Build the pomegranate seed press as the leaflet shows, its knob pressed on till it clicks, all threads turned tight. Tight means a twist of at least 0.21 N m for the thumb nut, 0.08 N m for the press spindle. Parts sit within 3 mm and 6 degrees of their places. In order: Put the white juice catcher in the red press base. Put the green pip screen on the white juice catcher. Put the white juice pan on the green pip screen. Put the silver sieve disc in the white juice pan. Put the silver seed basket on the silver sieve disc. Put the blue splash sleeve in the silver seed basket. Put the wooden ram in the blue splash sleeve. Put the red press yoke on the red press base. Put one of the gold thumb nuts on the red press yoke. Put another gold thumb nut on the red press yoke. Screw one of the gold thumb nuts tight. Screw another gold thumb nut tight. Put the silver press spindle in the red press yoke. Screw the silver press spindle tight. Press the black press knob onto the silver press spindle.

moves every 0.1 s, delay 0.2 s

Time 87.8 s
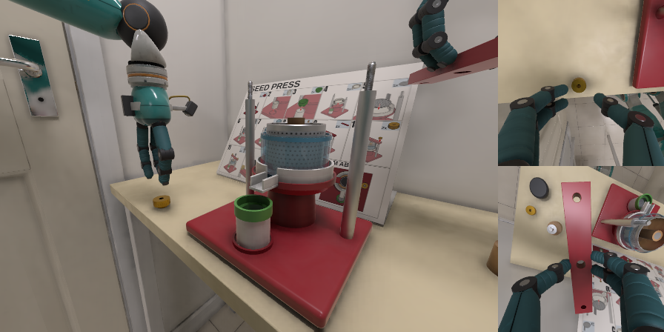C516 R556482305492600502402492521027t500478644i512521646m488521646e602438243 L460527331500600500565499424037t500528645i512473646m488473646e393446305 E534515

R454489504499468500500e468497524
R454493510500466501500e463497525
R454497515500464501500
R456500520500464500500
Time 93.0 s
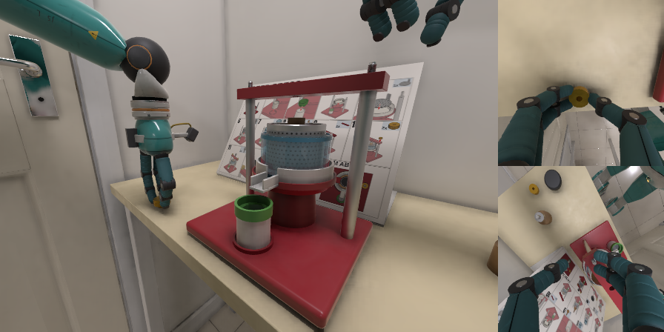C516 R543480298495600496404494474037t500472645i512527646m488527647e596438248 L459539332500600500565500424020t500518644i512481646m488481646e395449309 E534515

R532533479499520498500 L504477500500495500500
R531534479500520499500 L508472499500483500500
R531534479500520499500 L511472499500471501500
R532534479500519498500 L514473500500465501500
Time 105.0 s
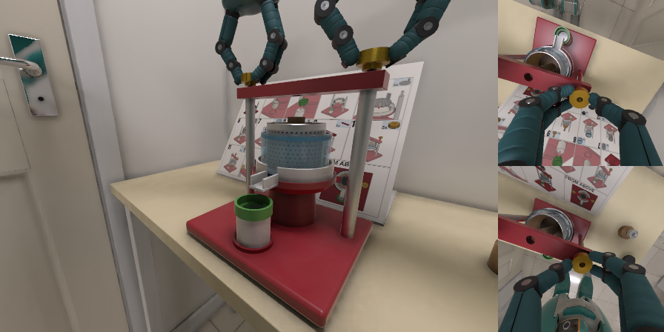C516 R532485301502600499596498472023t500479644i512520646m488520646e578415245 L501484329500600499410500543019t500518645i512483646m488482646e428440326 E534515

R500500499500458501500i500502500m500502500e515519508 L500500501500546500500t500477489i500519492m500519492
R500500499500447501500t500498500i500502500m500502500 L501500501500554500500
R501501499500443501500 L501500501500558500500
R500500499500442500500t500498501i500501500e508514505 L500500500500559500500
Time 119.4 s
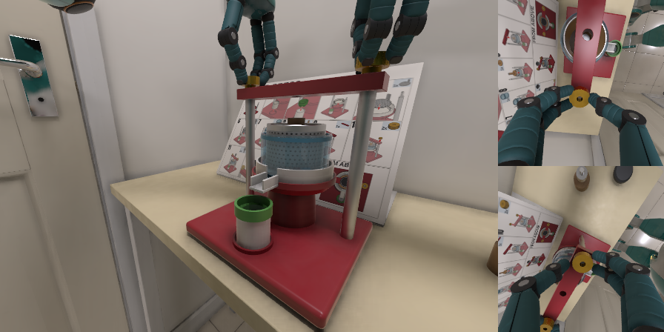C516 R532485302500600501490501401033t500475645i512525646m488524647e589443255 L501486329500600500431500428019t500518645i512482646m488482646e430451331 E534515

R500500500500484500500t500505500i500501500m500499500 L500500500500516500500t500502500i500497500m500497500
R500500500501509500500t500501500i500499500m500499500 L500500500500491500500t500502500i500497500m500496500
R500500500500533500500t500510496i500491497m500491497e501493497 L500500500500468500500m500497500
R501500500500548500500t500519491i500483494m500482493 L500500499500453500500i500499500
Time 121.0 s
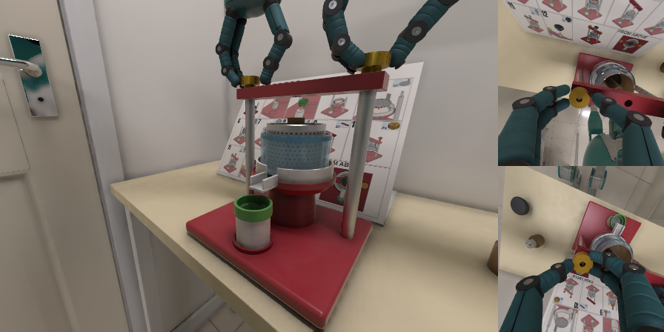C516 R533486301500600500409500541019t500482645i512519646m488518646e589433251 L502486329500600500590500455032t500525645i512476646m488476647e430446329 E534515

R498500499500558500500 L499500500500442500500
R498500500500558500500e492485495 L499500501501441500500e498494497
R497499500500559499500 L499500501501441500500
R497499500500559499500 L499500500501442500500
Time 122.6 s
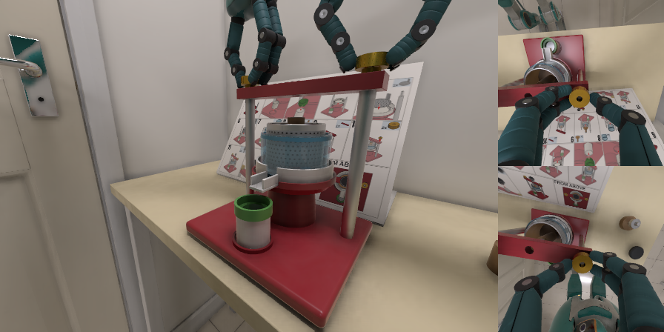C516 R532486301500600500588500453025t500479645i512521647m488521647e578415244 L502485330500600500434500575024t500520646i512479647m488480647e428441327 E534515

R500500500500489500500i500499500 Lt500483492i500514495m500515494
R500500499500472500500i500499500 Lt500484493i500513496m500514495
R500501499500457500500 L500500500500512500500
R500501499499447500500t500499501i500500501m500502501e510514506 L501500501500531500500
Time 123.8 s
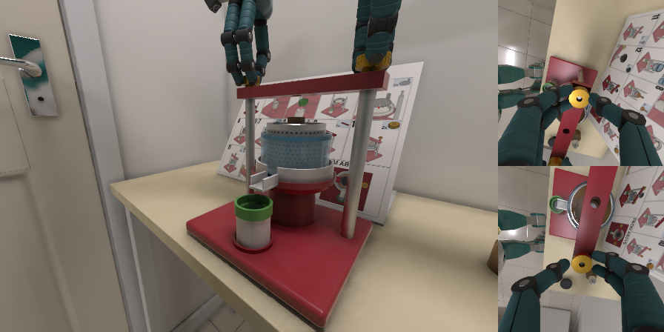C516 R532486301500600501535500594033t500475646i512524647m488524647e587428249 L502486330500600499555501584020t500518645i512481646m488482646e429443328 E534515

R501500501500442500500 L500500499500559500500
R501499501500442500500e502510504 L500499499499559500500
R500500501500441500500 L500499500499559500500
R500500501499441500500 L500499500499559499500
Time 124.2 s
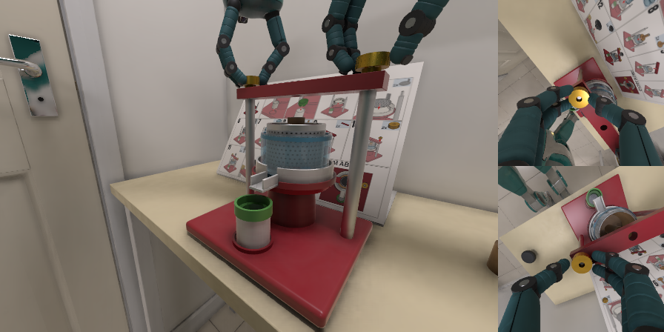C516 R533486301500600500440500580033t500475646i512524647m488524647e589435252 L502486329500600500600500499019t500518644i512481646m488482646e430446329 E534515

R500501501499441500500e501511505 L500499500499558499500e499502500
R500500501500442500500 L499499500500558500500
R500500501500442500500 L499499500500559500500
R500500501499441500500e500511504 L500499500499559500500
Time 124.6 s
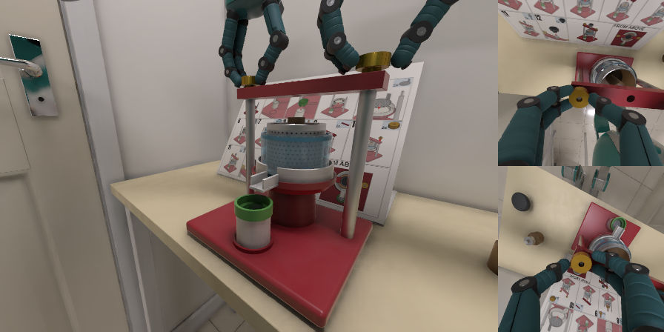C516 R533486301500600500401500514033t500475646i512524647m488524647e589439254 L502486329500600499571500429019t500518644i512482646m488482646e430447330 E534515

R499500501499441500500 L500499500499559499500t500479490i500517494m500518493
R499500501500442500500t500502500i500499500m500499500e499507503 L499499500499559499500t500477489i500518493m500519492e500504501
R500501501500446501500t500506500i500495500m500495500e499497500 L500499501499556500500
R500500500500453500500e501494497 L500499501499551500500i500519493
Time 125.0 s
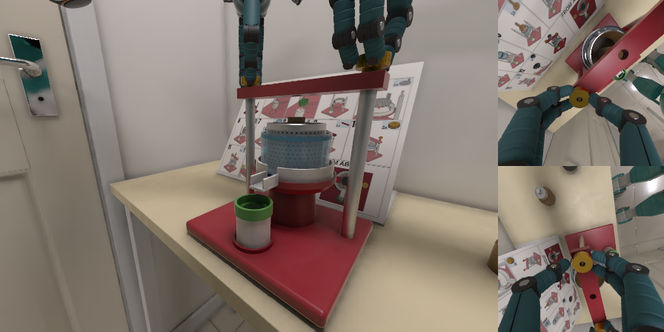C516 R533485302500600500427500432033t500475646i512524647m488524647e589443256 L502486329500600500489500401019t500518644i512482646m488482646e430450331 E534515

R500500500500468500500t500506500i500495500m500495500 L500499500499536500500m500518493
R500500500500486500500t500505500i500500499m500495500 L502499498500516500500i500521492m500514495
Rt500502499i500497499m500499500
Rt500511495i500489496m500492497
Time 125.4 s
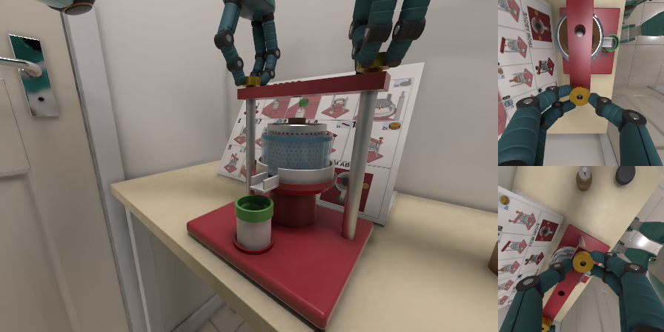C516 R532486302500600500487500401024t500480646i512522647m488520647e589443255 L501486329500600500427500431018t500518644i512480647m488486645e430452331 E534515

Rt500517492i500483495m500487495
Ri500484495
Rt500517493i500484495m500487495
R502499499i500484495 Li500522491m500511495
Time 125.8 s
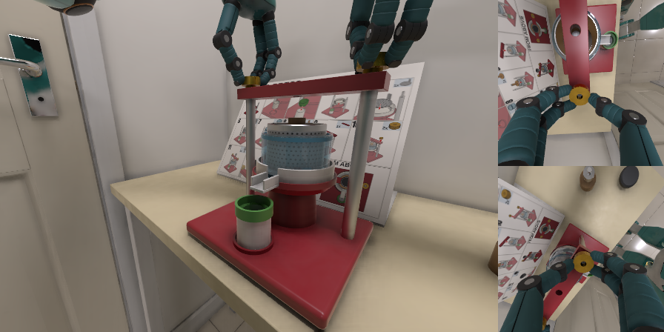C516 R532486302500600500489500401020t500483645i512521647m488519646e589443255 L501486329500600501425500434018t500518644i512480647m488487646e430452331 E534515

Rm500486495
hold
Rt500520491i500482494m500485494
Rt500522490i500480493m500483494
R502499499500504500500t500524488i500479492m500481493 L503500497t500483493i500516494m500508497
R502499499500519500500 Lt500495498i500505499m500502499
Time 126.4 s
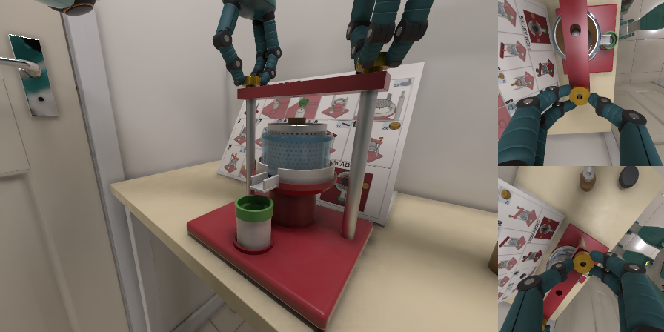C516 R532486302500600500489500401020t500483645i512521647m488519646e589444255 L501486329500600501425500434018t500518644i512479647m488487646e430452331 E534515

R503499499500536500500e501494497 L503501497t500501500i500499500m500499500
R503499499500549500500m500482493 L503500497t500502500i500498500m500498500
R503499499500556499500e500488495 L503497497t500503500i500497500m500496500
R503499498500558499500 L503487498t500504500i500496500m500494500e502489498
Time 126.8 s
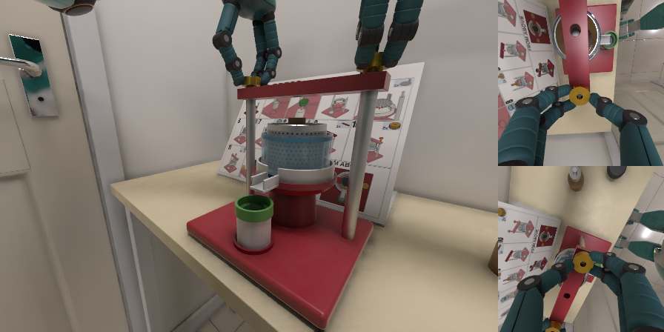C516 R533486302500600500453500412019t500483645i512520646m488518646e590442255 L501486329500600501425500434021t500520645i512478647m488486646e430452331 E534515

R503499498501559500500 L499479501499498500500t500506500i500497500m500490500e498482495
R503499497501559500500 L488481510500488500500t500504501i500499500
R502499497500559499500e500488494 L478489519500478500500m500495501
R501499497499559499500 L474502524500472500500
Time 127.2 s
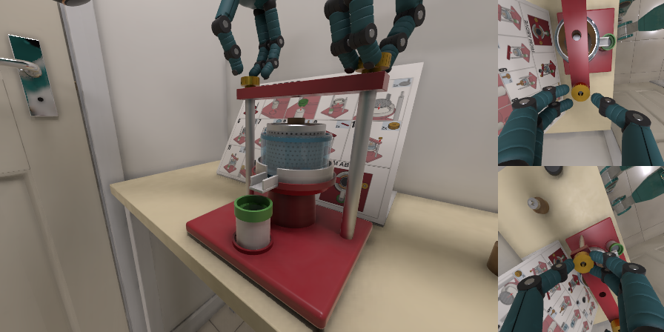C516 R533486302499600500402500480019t500483645i512520646m488518646e590437252 L500480330500600500427500432033t500526645i512474647m488477646e429447329 E534515

R501499497500559500500e498486494 L472514525500470500500
R501499497500559500500 L472520525500469500500
R500499497500559499500e496486494 L471522526500469500500
R500499498500559499500 L472523525500471500500
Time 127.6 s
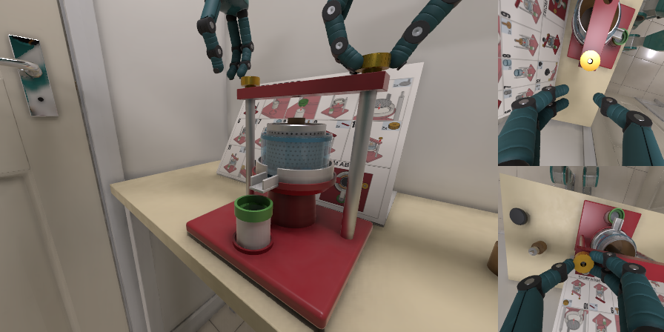C516 R533486301500600500416500554019t500483645i512520646m488518646e589432250 L490481339500600500457500410036t500527646i512474647m488474647e420447326 E534515

R500499498500559500500e494483493 L474521523501473500500
R499499498500559500500 L480516518501479501500
R499499499500559500500 L487511512500486501500
R499499500500559500500e491484494 L494505506500493500500
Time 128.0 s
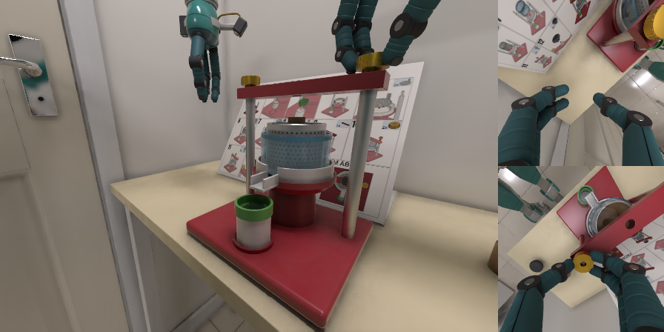C516 R533486300500600500490500599019t500483645i512520646m488518646e587426248 L478491350501600499500499400035t500527646i512474647m488474647e411449321 E534515

R499499500500559499500
R500499500500559499500e488484494
R500499501500557500500
R500499501500551500500e499499500
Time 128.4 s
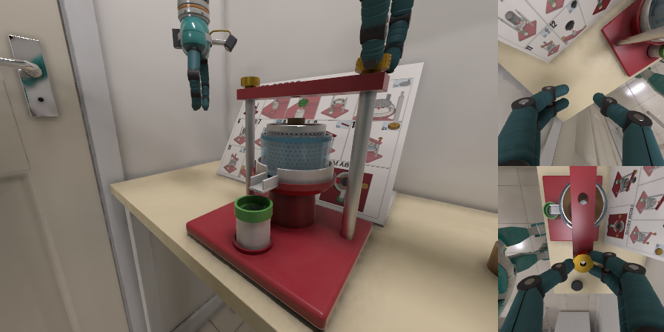C516 R532486300500600500578500562019t500483645i512520646m488518646e582418245 L474494354500600499514499401035t500527646i512474647m488474647e409450320 E534515

R501499501500542500500e504506503
R501499500500524500500t500523489
Ri500482493
hold
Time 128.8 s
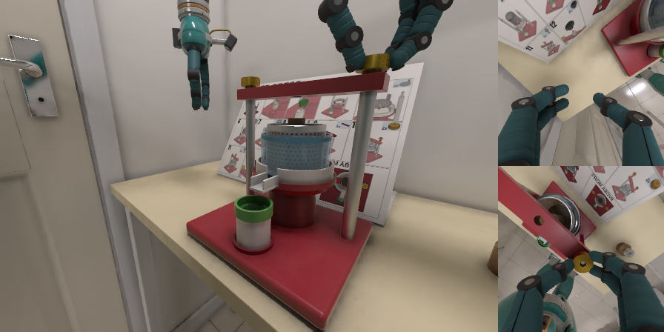C516 R532486301500600500600500503019t500483645i512519646m488518646e582418245 L474494354500600499513499401035t500527646i512474647m488474647e409449320 E534515

hold
R501500499t500517493i500487496m500487495
R501501499t500505498i500496499m500496499
R501500499t500499500i500501500m500501500
R501498499t500498500i500502500m500502500
R501488499t500498500i500503500m500503500
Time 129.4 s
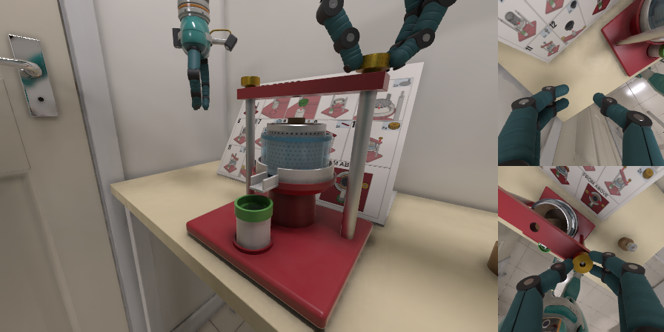C516 R532486301500600501600500496021t500481645i512519646m488519646e582418245 L474494354500600499513499401035t500527646i512474647m488474647e409449320 E534515

R504478499500498500500t500501500i500500499m500501500e503498496
R514478496500489500500t500495500i500505500m500506500e513502493
R525487493499478500500t500494500e521505490 L500500500
R533500491499471500500t500494500e528509487
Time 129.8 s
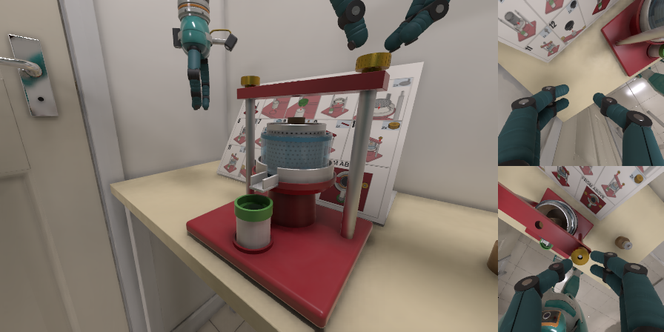C516 R535479300500600500600500503027t500478645i512522646m488522646e584418243 L474494354500600499513499401035t500527646i512474647m488474647e409449320 E534515

R537513490500468500500e532515487
R535525491500470500500m500501500e532520488
R532533492500472500500t500499500i500501500e529522490
R530536492499474500500e526523490
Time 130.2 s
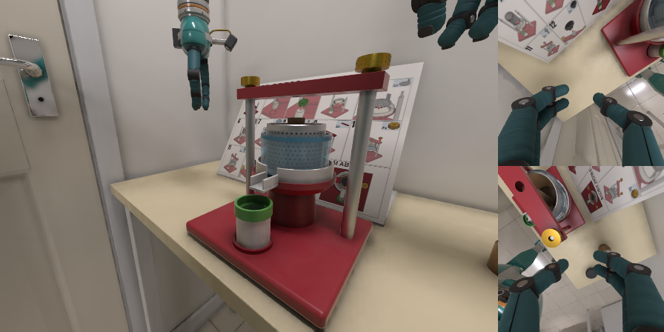C516 R550483296500600500589500546037t500473645i512526647m488526646e597424238 L474494354500600499513499401035t500527646i512474647m488474647e408449320 E534515

R529536492499475500500e525524489
R529537492500475500500e523523488
R530536492500474500500e521521487
R529535492500475500500
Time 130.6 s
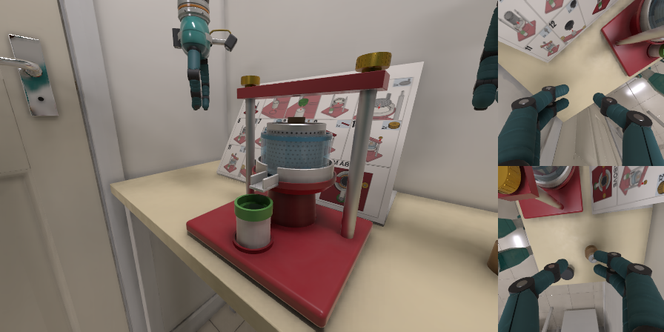C516 R563500292500600500564500577038t500472645i512527647m488527646e608434233 L474494354500600499513499401035t500527646i512474647m488474647e409449320 E534515

R526532492500478500500
R519524494500483500500
R512515497500489500500
R506507499500495500500
